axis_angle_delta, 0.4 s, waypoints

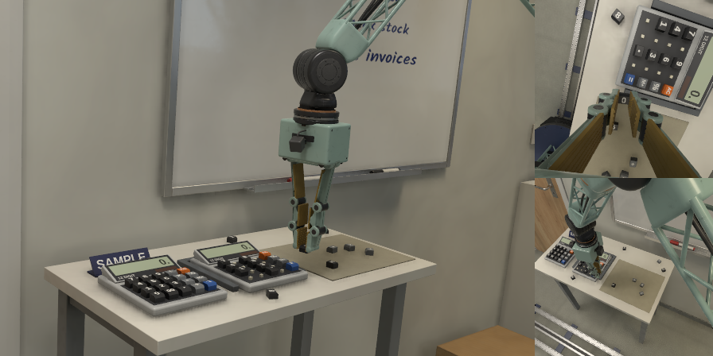R 790 -331 881, -2 0 -100, 15 -99 0, 19. Base. Camera 1763 560 1248, -68 -71 -19, -73 68 8

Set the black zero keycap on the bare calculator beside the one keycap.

position: 7.3 0.0 -0.2; rotation: 0.00 -0.02 1.00 41.2; gripper: 0.0
base: 0.0 0.0 0.0
